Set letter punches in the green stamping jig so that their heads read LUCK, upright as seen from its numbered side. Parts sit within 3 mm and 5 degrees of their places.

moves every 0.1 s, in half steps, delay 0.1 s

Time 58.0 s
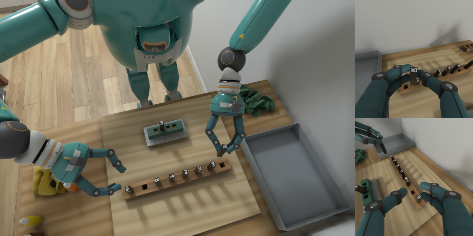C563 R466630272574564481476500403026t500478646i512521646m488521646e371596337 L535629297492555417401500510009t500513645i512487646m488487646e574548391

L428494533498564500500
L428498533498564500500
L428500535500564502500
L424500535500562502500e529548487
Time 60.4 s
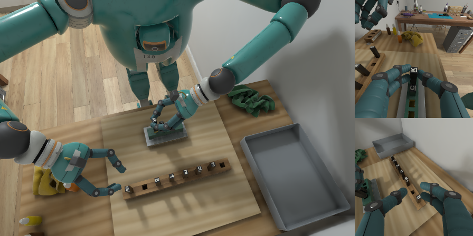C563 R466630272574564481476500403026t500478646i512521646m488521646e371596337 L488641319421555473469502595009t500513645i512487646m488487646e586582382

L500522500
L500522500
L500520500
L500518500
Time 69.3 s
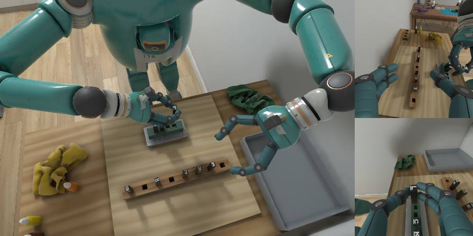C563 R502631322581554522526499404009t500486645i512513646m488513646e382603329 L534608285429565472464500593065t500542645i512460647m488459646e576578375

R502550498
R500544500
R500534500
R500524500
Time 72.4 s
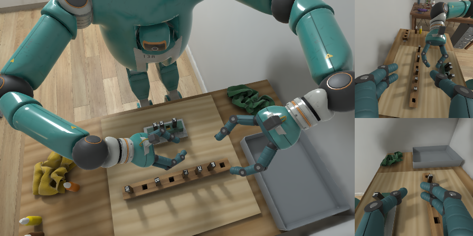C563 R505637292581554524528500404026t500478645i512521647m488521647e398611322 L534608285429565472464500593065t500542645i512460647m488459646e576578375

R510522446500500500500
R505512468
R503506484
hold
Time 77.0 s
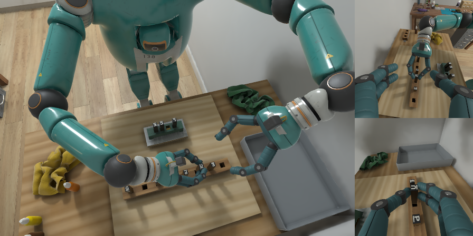C563 R521644283583554513515499401009t500487645i512514646m488513647e413621321 L534608285429565472464500593065t500542645i512460647m488459646e576578375

R495468512500546500500
R495472512500546500500e462434498
R495476516502542500500e476444499
R493478516502540500500
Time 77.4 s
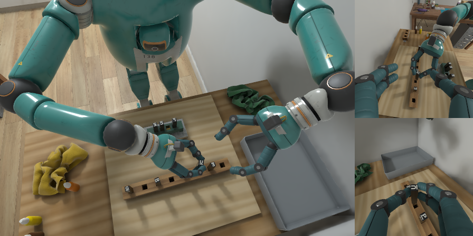C563 R520637285583554483481499402009t500487645i512514646m488513647e402609321 L534608285429565472464500593065t500542645i512460647m488459646e576578375

R493478516502544500500
R491482520502554500500
R491478524500560500500
R489480526500564500500
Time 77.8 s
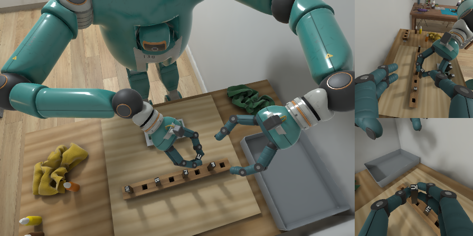C563 R518632288572554457449500414009t500487645i512514646m488513647e402606320 L534608285429565472464500593065t500542645i512460647m488459646e576578375

R489482528500568498500
R487488529500570500500
R487494531500568500500e610484493
R489496532500568502500e612454497
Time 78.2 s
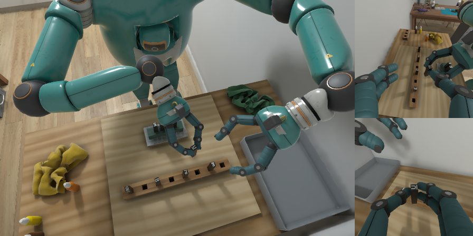C563 R515629294544554428415500448009t500487645i512514646m488513647e418609318 L534608285429565472464500593065t500542645i512460647m488459646e576578375

R489496530502568502500e612440505
R489500528502564502500e603436515
R491502526502558502500e593404524
R489500528500560502500e594376538
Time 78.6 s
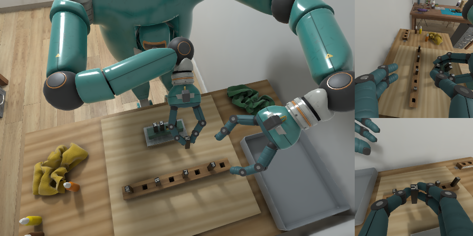C563 R511628300505554416400500494009t500487645i512514646m488513647e440598319 L534608285429565472464500593065t500542645i512460647m488459646e576578375

R485500527500566502500e594386552
R485498529500568502500e589414560
R485496529500568500500e579436562
R485500529502568500500e569460557
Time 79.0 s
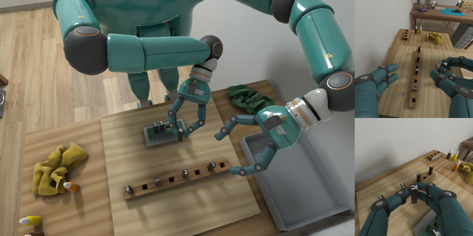C563 R508628306466553422408500540009t500487645i512514646m488513647e460575329 L534607285429565472464500593065t500542645i512460647m488459646e576578375

R483500531502566500500e560472553
R482502533502566500500e552480550
R480500533500564500500e546486546
R483498531500554500500t500512495e532488538
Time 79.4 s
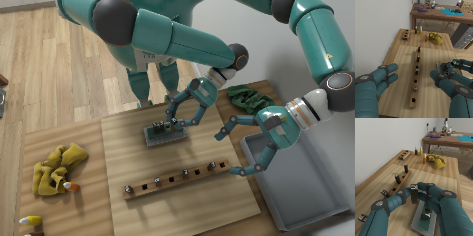C563 R503628313432553449440500580009t500487645i512514646m488513647e474568341 L534608285429565472464500593065t500542645i512460647m488459646e576578375

R483500529502544500500e523494525
R487500521502530500500e511496515
R491500514500520500500e506496510
R496500508500510500500e506500504
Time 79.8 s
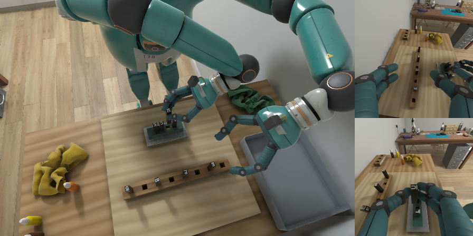C563 R499628320420554474469500595009t500487645i512514646m488513647e479566347 L534607285429565472464500593065t500542645i512460647m488459646e576578375

Re500498502
hold
hold
R500510500
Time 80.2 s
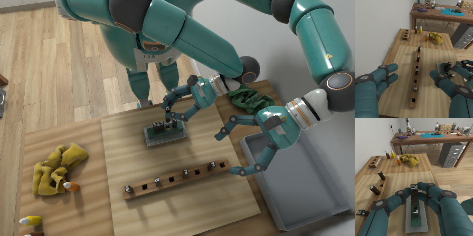C563 R499628321419554478474500596009t500487645i512514646m488513647e480566348 L534608285429565472464500593065t500542645i512460647m488459646e576578375

R500522500502500500500e508506506
R500538498506500500500e516514509
R502548498506500500500
R502550500504500500500
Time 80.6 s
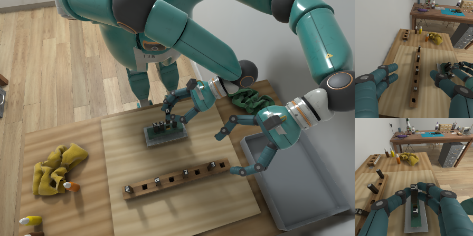C563 R499632321419554479474498596009t500487645i512514646m488513647e482567349 L534607285429565472464500593065t500542645i512460647m488459646e576578375

R500540500
R500532500
R500526500
R500522500
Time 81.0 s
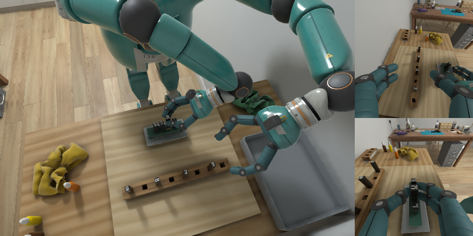C563 R499642321418554480474496596009t500487645i512514646m488513647e483574348 L534607285429565472464500593065t500542645i512460647m488459646e576578375

R500520500
R500520500
R500520500
R500520500
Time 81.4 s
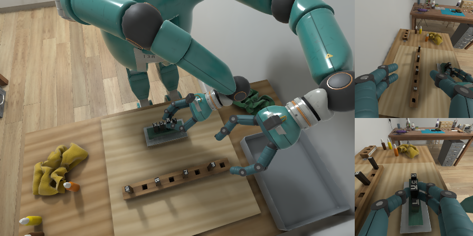C563 R499647321418554480474496596009t500487645i512514646m488513647e484577347 L534608285429565472464500593065t500542645i512460647m488459646e576578375

R500516500
hold
hold
R500504500
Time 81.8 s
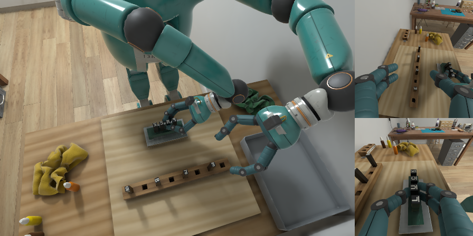C563 R499649321418554480474496596009t500487645i512514646m488513647e485579347 L534608285429565472464500593065t500542645i512460647m488459646e576578375

hold
Rt500509496i500492497m500491496
R500500500t500503499i500497499m500497499
R500498498t500499500i500501500m500501500
Rt500498500i500502500m500502500
R500498498t500497500i500503500m500503500
R500490500t500496500i500504500m500504500
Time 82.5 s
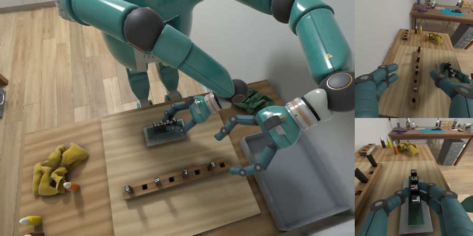C563 R499649321418554480474496596013t500485646i512516647m488515647e484579347 L534608285429565472464500593065t500542645i512460647m488459646e576578375

R502478500t500488500i500512500m500512500
R506462502t500481500i500519500m500518500
R504446502t500477500i500522500m500522500
R478436501i500515500
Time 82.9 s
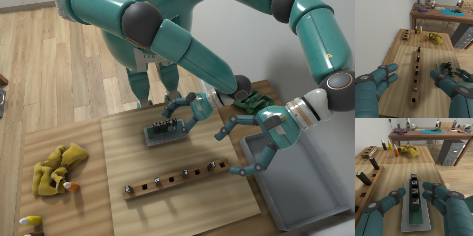C563 R500645321419554480474496596034t500475646i512526647m488525647e484576347 L534608285429565472464500593065t500542645i512460647m488459646e576578375

R444438497
R412454492i500503500
R396474491e425428477
R400486491
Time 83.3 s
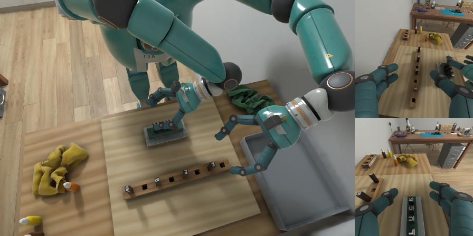C563 R486632320419555479473497596065t500458646i512540647m488541647e474561345 L534608285429565472464500593065t500542645i512460647m488459646e576578375

R418490494
R440492497
R464494498
R484498497
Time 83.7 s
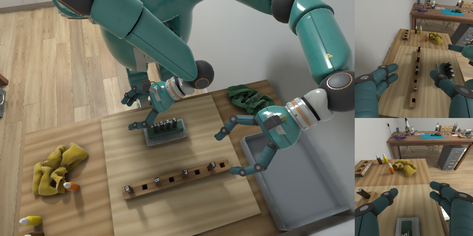C563 R470630319419555480473496596065t500458646i512540647m488541647e461552341 L534608285429565472464500593065t500542645i512460647m488459646e576578375

hold
R500500500
hold
hold
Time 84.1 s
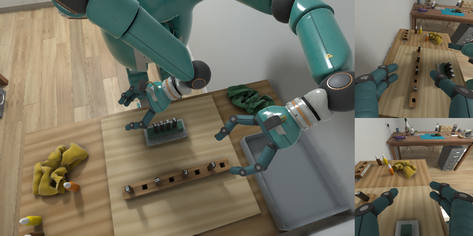C563 R468630319419554480474496596065t500458646i512540647m488541647e459551341 L534608285429565472464500593065t500542645i512460647m488459646e576578375

hold
hold
hold
hold
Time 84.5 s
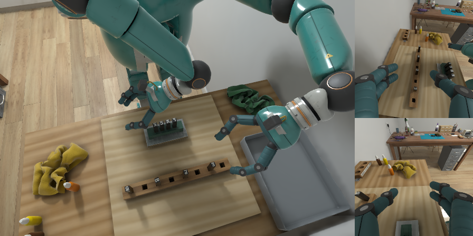C563 R468630319419554480474496596065t500458646i512540647m488541647e459551341 L534608285429565472464500593065t500542645i512460647m488459646e576578375

hold
hold
hold
hold
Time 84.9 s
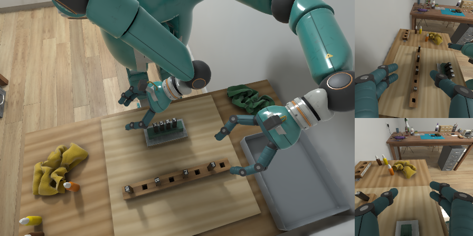C563 R468630319419554480474496596065t500458646i512540647m488541647e459551341 L534608285429565472464500593065t500542645i512460647m488459646e576578375

done
